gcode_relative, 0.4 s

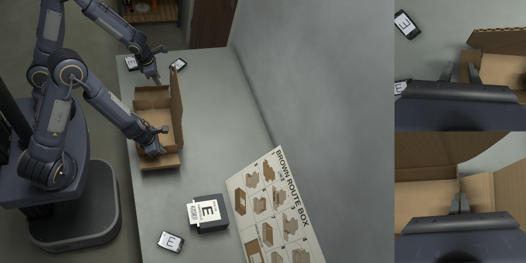R 472 -104 45, 50 -1 -87, -2 -100 0, 3. L 499 207 126, 37 -6 -93, -7 -100 4, 35. Base. Camera 341 -722 1177, 21 51 -84, 97 -22 12

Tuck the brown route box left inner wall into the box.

T1 G91 G1 X0.0 Y0.0 Z0.0 A0.0 B0.0 C0.0 S4.1
T2 G91 G1 X-3.4 Y-45.7 Z-10.6 A-7.8 B0.3 C-0.1 S80.2
